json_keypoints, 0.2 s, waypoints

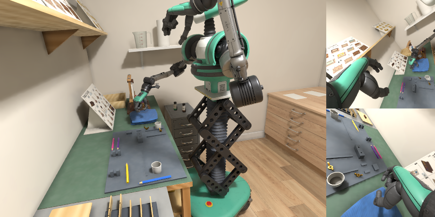R 434 -178 865, 2 3 -100, 82 58 3, 17, tips 17 24 107, 17 70 108, 6 44 74, -10 40 66, -22 39 60. L 300 303 1326, 30 -40 -87, -51 71 -50, 57, tips 15 -11 124, 23 -83 126, 6 -82 126, -10 -40 66, -21 -39 59. Base. Camera 488 1039 1315, -16 -93 -34, -98 19 -8
{"right": {"points": [432.1, -181.4, 985.2, 418.8, -188.4, 864.7, 449.3, -167.0, 865.9], "thumb": [17.2, 24.3, 106.8], "index": [17.0, 69.7, 107.8], "middle": [6.4, 43.5, 74.0], "ring": [-10.0, 40.0, 65.9], "little": [-21.6, 38.7, 60.0]}, "left": {"points": [264.6, 350.2, 1430.1, 280.9, 329.8, 1306.8, 319.8, 275.7, 1344.8], "thumb": [15.3, -10.8, 124.5], "index": [23.4, -82.6, 125.6], "middle": [6.0, -82.4, 125.7], "ring": [-10.1, -40.1, 66.0], "little": [-21.0, -39.5, 59.2]}, "base": [0.0, 0.0, 0.000]}

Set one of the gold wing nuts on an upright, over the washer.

{"right": {"points": [425.9, -135.8, 950.9, 412.8, -143.3, 830.4, 442.5, -120.8, 831.6], "thumb": [17.3, 24.3, 106.8], "index": [16.6, 69.7, 107.6], "middle": [6.4, 43.2, 74.2], "ring": [-10.0, 39.9, 65.8], "little": [-21.4, 38.7, 60.1]}, "left": {"points": [264.6, 350.3, 1430.0, 280.9, 329.8, 1306.8, 319.8, 275.7, 1344.8], "thumb": [15.3, -11.4, 124.5], "ring": [-10.1, -40.1, 65.6], "little": [-21.1, -39.5, 59.0]}, "base": [0.0, -0.1, 0.000]}
